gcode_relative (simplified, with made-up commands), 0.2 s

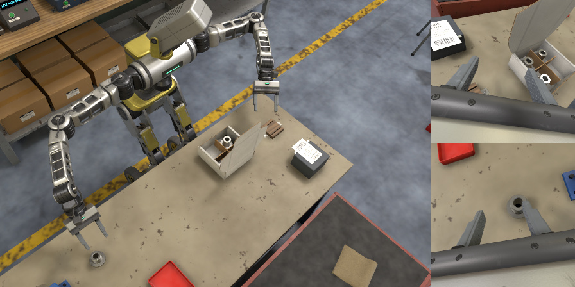R 459 -669 96, 66 -3 -75, -5 -100 0, 62. L 500 196 173, 64 -62 -46, -69 -72 0, 78. Base. Camera 1025 -786 1429, -35 45 -82, 70 70 8

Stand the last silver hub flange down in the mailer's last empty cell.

T1 G91 G1 X0.6 Y-19.3 Z-1.4
